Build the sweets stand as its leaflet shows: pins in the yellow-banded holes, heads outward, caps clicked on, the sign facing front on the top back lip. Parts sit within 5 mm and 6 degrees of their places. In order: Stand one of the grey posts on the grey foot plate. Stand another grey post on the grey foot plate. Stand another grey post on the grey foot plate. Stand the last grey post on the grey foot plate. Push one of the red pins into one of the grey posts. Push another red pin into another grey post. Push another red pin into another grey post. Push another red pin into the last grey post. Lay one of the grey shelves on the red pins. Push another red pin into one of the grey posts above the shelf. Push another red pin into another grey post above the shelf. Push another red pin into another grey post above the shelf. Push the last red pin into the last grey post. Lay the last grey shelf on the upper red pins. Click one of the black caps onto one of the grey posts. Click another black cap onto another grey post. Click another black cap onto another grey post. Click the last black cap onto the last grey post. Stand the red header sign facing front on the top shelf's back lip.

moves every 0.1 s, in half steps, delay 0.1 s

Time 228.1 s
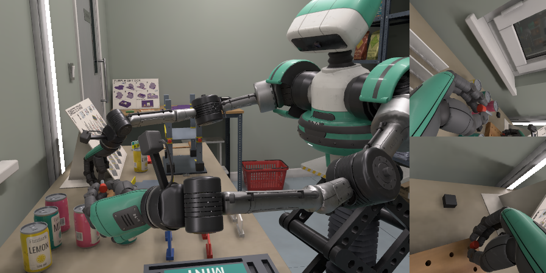C511 R415589516500600500421500561009t515535625i523560625m507559626r490540566l479539560e501540556 L457552397462500592584458535005t516464624i525443626m506445625r490458557l478459552e569551404

Rt500500499i500498500m500499499
Rt500506498m499498499
Rt501511497i499497499m499496498r500501498l500501498
Rt501514496i499496498m499495498r500500497l501500497
R500488500t501512496i499495498r500500497l501501497
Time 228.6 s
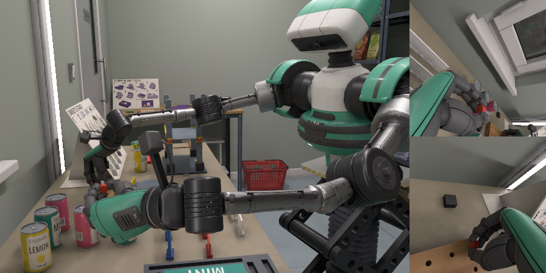C511 R415589516500600500421500561006t515537625i524559626m506556625r490540565l478539558e501540556 L457553396462500592584458535005t515465624i524443626m506446625r490458557l478459552e569551404

R500470500t501512496i499493498m500494498r500500497l501501497
R500452500r500500497
R501438502i498491497m500496498r500500497l500500498
R501424502e493464507
R501406502t500510497m500497499r500501497l500500498
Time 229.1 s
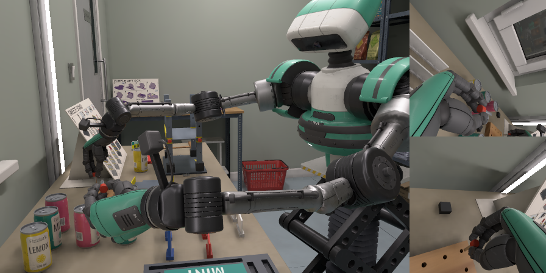C511 R415579516500600500421500561003t516539624i524560626m506554625r490540560l479540554e500537556 L457552397462500592584458535005t515465624i524443626m506446625r490458557l478459552e569551404

R500396500
R500390500m501498499l500501498
R502392499
R502390499t500511496m500498499r499501499
R501394502
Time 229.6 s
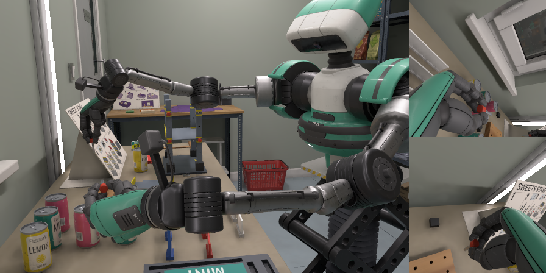C511 R415552516500600499421500561004t515538624i524560626m506554625r490541557l478541552e499525555 L457552397462500592584458535005t515465624i524443626m506446625r490458557l478459552e569552404

R500400500
R501416502r500501499l500501499
R502436499
R500462500501500502500 Lt501491498i499508497
R500484500
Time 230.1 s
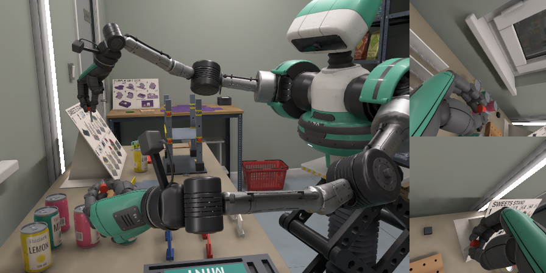C511 R416530516500600499421501561003t515539624i524560626m506555625r490542556l478542551e500512548 L457552396462500592584458535005t515465625i524443626m506446625r490458557l478459552e569552404

hold
hold
hold
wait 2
B498496498
B494490494
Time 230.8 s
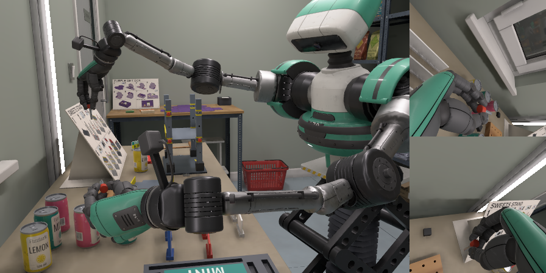C511 R415529516500600500421500561003t515539624i524560626m506555625r490542556l478542551e500511547 L457552397462500592584458535005t514465625i524444626m506446625r490458557l478459552e569552404

B489482490
Lt503491497 B485475486
B481468482
B477463478
R501498504 B474458476
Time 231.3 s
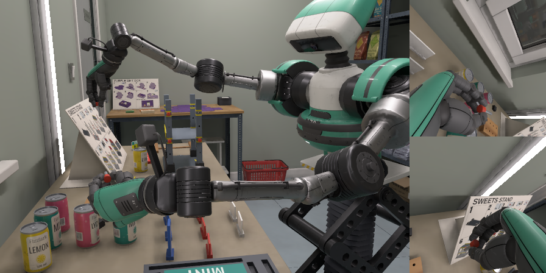C511 R418529535500600500423500564003t515539624i524560626m506554625r490542556l478542551e504511563 L454553414466500594585458531005t515464625i524444626m506446625r490458557l478459552e566552417

B472455474
Rt500510496i498490496r500501500 B470453473
B469452472
B469451472
Rt500510497i499492498m501499500 B470452472
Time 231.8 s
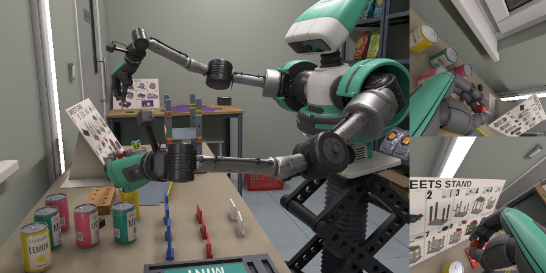C511 R426529580500600500430500571003t515538624i524559625m506554625r490543556l478542551e514511600 L451553457475500597588458523005t515464624i524444626m506446625r490458557l478459552e563552449

B472454473
Ri498491497 B474458475
B477462478
B480468481
B484474485
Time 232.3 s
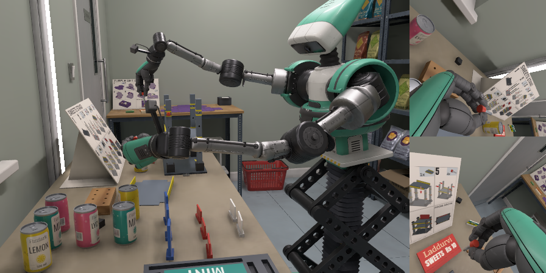C511 R439529625500600500437500578004t515538624i524559625m507555625r490543556l478542551e528511635 L451552499484500599590458515005t515464624i524444626m506446625r490458557l478459552e562552480

B488481489
B493488493
hold
R498500494
hold
